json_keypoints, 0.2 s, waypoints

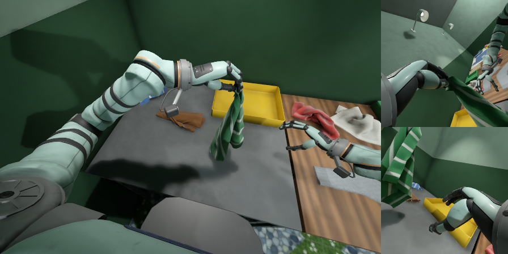R 454 -241 945, 15 64 -75, 75 42 51, 61, tips 13 2 104, 18 76 106, 4 76 105. L 410 -12 1154, 27 -65 -71, -27 66 -70, 0, tips 12 -44 103, 19 -50 105, 4 -44 103. Base. Head 14 49. Camera 121 18 1382, 56 16 -81, 25 -97 -3
{"right": {"points": [435.6, -318.1, 1035.4, 423.4, -258.7, 924.2, 484.3, -224.2, 965.6], "thumb": [12.6, 2.2, 104.3], "index": [18.0, 76.5, 105.5], "middle": [3.8, 75.8, 105.1]}, "left": {"points": [378.0, 65.9, 1239.4, 407.6, -5.6, 1147.1, 413.0, -18.7, 1161.2], "thumb": [11.6, -43.6, 103.2], "index": [19.4, -49.7, 104.6], "middle": [4.4, -43.6, 102.7]}, "base": [0.0, 0.0, 0.000], "head": [0.250, 0.848]}

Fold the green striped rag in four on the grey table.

{"right": {"points": [443.8, -311.5, 1032.2, 418.9, -248.5, 925.1, 483.0, -213.7, 961.8], "thumb": [12.6, 2.6, 104.3], "index": [17.9, 76.8, 105.4], "middle": [3.8, 76.0, 105.1]}, "left": {"points": [381.1, 72.3, 1238.0, 402.2, -2.0, 1145.6, 406.3, -15.6, 1159.7], "thumb": [17.1, -72.0, 85.7], "index": [16.0, -29.5, 95.3], "middle": [4.4, -37.1, 99.4]}, "base": [0.2, 0.0, 0.000], "head": [0.248, 0.848]}
